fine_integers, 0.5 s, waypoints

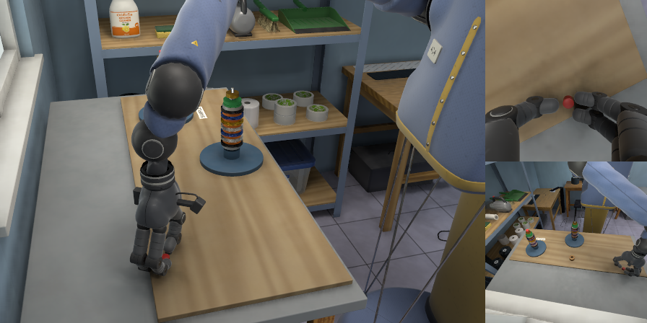R 784 245 18, 0 1 -100, 41 91 1, 22, tips 0 -23 159, 15 22 160, -15 21 160. Base. Camera 731 974 668, -11 -85 -51, -99 12 2
78419,24507,1810,-6593,-30668,-105,2195,0,-2279,15890,1517,2192,16027,-1517,2140,16015,0,0,0

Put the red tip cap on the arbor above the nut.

78337,24510,1577,-6592,-30684,-106,724,0,-1658,15905,1517,1242,16030,-1517,1188,16019,5,3,0
